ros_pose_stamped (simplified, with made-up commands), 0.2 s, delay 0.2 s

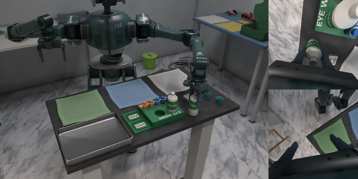R 289 -301 1025, 0 1 -100, 0 100 1, 110. L 545 426 884, -1 0 -100, -94 -35 1, 49. Base. Camera 1494 45 1575, -84 6 -54, 8 100 -1
right_pose: {position: {x: 0.2894, y: -0.3013, z: 1.0252}, orientation: {x: 0.000, y: -1.000, z: -0.004, w: 0.002}}
right_gripper: {position: 0.1100}
left_pose: {position: {x: 0.5453, y: 0.4256, z: 0.8845}, orientation: {x: 0.821, y: -0.572, z: -0.005, w: 0.001}}
left_gripper: {position: 0.0493}
base: {forward: 0.0000, left: 0.0000, turn_left: 0.000}

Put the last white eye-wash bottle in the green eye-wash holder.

left_pose: {position: {x: 0.5455, y: 0.4240, z: 0.8939}, orientation: {x: 0.821, y: -0.571, z: -0.005, w: 0.000}}
left_gripper: {position: 0.0432}
